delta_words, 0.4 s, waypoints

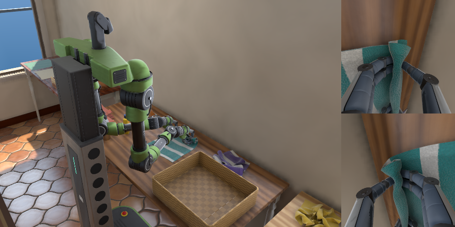R 151 1083 1602, 48 78 41, -59 63 -50, 7, tips 0 -12 143, 12 12 145, -12 11 144. L 42 1084 1724, 47 78 41, 59 -63 51, 11, tips 0 14 146, 12 -14 147, -12 -14 147. Base. Camera 1920, 0 48 88, 100 -1 0

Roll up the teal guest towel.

R right 6 away 6 tipaway 10 tipright 12 close 7t500513495i500491497m500491497 L right 8 away 6 tipaway 10 tipright 12 close 3t500498499i500501499m500501500 B500500500
